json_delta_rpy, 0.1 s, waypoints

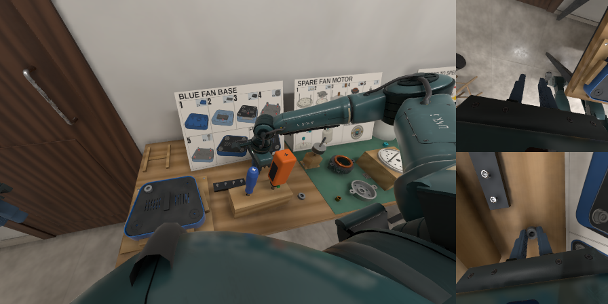R 422 -255 16, 0 0 -100, 100 -5 0, 20. L 398 402 145, 0 1 -100, -12 -99 -1, 27. Base. Head -19 46. Camera 105 -27 501, 66 -23 -72, -33 -94 0

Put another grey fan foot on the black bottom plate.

{"right": {"position": {"x": -1.5, "y": 7.9, "z": 16.0}, "rotation": {"roll": 0.1, "pitch": 0.0, "yaw": -0.2}, "grip": 0.11}, "left": {"position": {"x": 0.2, "y": -0.6, "z": 0.0}, "rotation": {"roll": -0.3, "pitch": -0.7, "yaw": -0.4}}, "base": {"forward": 0.1, "left": 0.1, "turn_left": 0.0}, "head": {"pan": 0.1, "tilt": 0.0}}
